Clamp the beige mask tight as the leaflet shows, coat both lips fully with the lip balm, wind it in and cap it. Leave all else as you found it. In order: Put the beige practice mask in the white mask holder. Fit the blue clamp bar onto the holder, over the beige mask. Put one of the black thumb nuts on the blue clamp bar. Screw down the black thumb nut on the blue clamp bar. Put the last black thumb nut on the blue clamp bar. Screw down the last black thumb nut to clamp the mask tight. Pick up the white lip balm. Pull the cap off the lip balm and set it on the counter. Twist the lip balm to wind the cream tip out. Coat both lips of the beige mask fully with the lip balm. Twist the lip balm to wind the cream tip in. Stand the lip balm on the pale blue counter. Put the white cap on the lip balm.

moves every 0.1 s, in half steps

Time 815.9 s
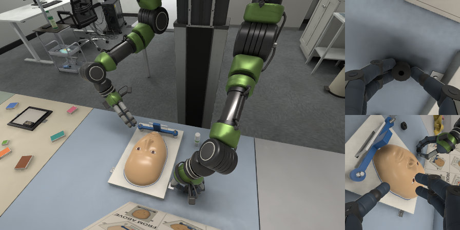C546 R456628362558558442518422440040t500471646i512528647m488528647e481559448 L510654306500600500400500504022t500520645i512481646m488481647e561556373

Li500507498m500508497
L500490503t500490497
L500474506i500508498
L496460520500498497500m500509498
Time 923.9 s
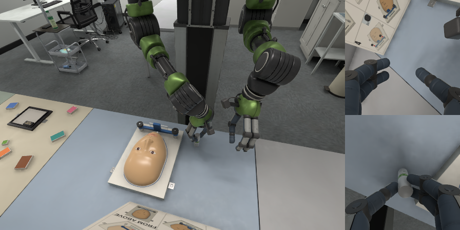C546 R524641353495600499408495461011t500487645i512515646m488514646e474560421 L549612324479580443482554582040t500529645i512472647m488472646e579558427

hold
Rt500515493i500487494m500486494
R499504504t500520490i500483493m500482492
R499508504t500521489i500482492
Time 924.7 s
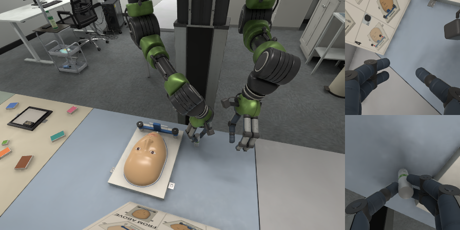C546 R524642353495600499408495461009t500488644i512515645m488513646e474560421 L549612324479579443482554582040t500529645i512472647m488472646e579557427

R498524506t500530482i500476489m500475488
R496526507
R496526507
hold
R495526506
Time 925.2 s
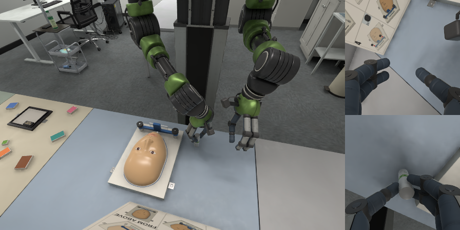C546 R524643353495600498408495461008t500489643i512515645m488513646e474560421 L549612325479579443482554582040t500529645i512472647m488472646e579557427

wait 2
R497512503
R500500503t500522488i500481493m500480492
R500498503t500508497i500493498m500493498
Rt500499500i500501500m500501500
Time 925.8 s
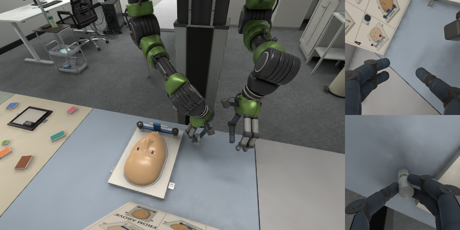C546 R524642353495600499408494461010t500488643i512516646m488514646e474560421 L549612324479579443482554582040t500529645i512472647m488472646e579558427

R500500503t500498500i500502500m500502500
Rt500497500i500502500m500502500
Rt500497500i500503500m500503500
Rt500491501i500508500m500508500
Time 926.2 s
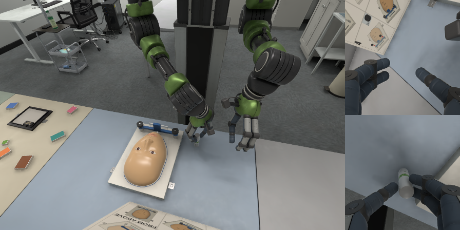C546 R524642354495600499408495461016t500485644i512518646m488517646e474560421 L549612324479580443482554582040t500529645i512472647m488472646e579558427

Rt500491501i500509501m500509500
Ri500509501m500509500
Rt500496501i500507501m500507500
Ri500500501m500501501
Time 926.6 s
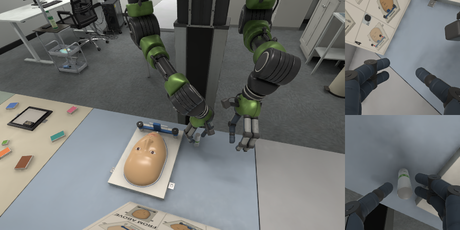C546 R524642354495600499408495461035t500476645i512529647m488527646e474560421 L549612324479580443482554582040t500529645i512472647m488472646e579558427

Ri500496500m500498500
hold
Rm500498500
hold
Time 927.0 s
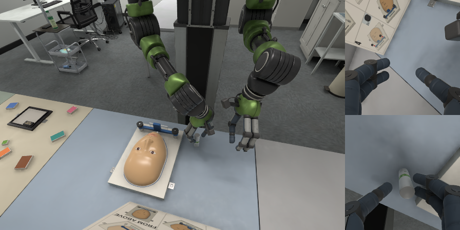C546 R524642354495600499408495461033t500475645i512525647m488525646e474560421 L549612324479580443482554582040t500529645i512472647m488472646e579558427

hold
hold
hold
hold
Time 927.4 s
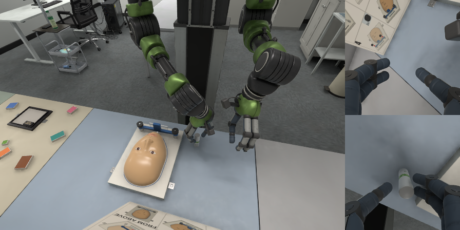C546 R524642354495600499408495461032t500475645i512524647m488524647e474560421 L549612324479580443482554582040t500529645i512472647m488472646e579558427

hold
hold
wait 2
R499484502t500492500i500507500m500507500
R499466504498498499500t500486500i500514500m500514500
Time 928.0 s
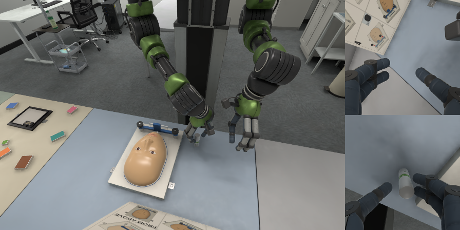C546 R524642354495600499408495461034t500474646i512525647m488525647e474560421 L549612324479580443482554582040t500529645i512472647m488472646e579558427

R494448516490498494500t500487500
R485438532478498486500
R478436552465498477500
R472438568453496472500m500501500
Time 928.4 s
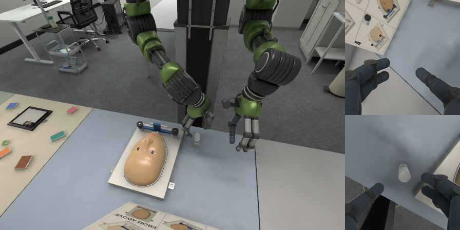C546 R523634356500600492408497461059t500462646i512537647m488537647e468561433 L549612324479580443482554582040t500529645i512472647m488472646e579558427

R467442577444496470500
R467444577441498470500
R468448573444500472500
R472454566447500475500
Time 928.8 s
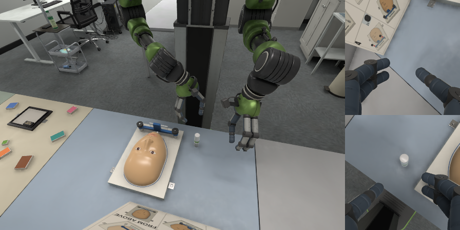C546 R518624367517592464409501459060t500461646i512538647m488538647e456556460 L549611325479579443482554582040t500529645i512472647m488472646e579558427

R475460558453502480500
R479466551461502484500
R481472542468502488500
R485478532475502492500
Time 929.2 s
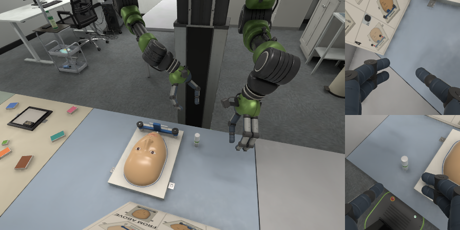C546 R514617377527575440408501460060t500461646i512538647m488538647e447547476 L549611325479579443482554582040t500529645i512472647m488472646e579558427

R490486520
R496492510493500499500
hold
hold
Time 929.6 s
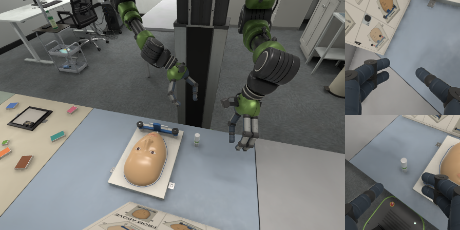C546 R513615379528571435408500460060t500461646i512538647m488538647e444545480 L549611325479579443482554582040t500529645i512472647m488472646e579558427

hold
R500500500
hold
hold
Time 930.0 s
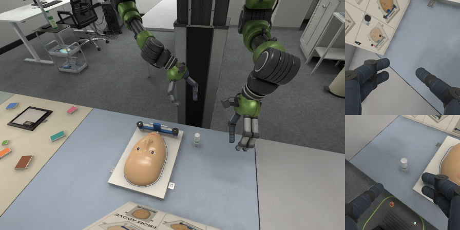C546 R513615379528571435408500460060t500461646i512538647m488538647e444545480 L549612324479579443482554582040t500529645i512472647m488472646e579558427

hold
hold
hold
hold
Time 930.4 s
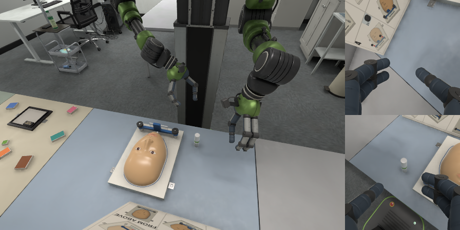C546 R512615379528571435408500460060t500461646i512538647m488538647e444545480 L549611325479579443482554582040t500529645i512472647m488472646e579558427

done
